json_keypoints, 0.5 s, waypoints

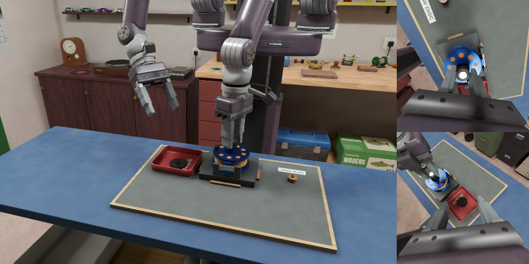R 501 -196 179, 36 52 -77, 81 -58 -1, 66. L 500 -3 109, 0 0 -100, 90 -44 0, 32. Base. Camera 1166 93 441, -87 -25 -42, -28 96 1
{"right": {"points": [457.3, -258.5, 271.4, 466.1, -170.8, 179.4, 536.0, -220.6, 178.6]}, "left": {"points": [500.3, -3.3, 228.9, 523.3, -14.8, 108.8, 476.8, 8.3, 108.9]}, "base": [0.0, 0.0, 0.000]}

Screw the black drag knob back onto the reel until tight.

{"right": {"points": [457.1, -258.8, 271.4, 466.0, -171.1, 179.4, 535.9, -220.9, 178.7]}, "left": {"points": [500.5, -3.3, 229.0, 518.9, -13.3, 108.9, 481.4, 7.2, 109.0]}}
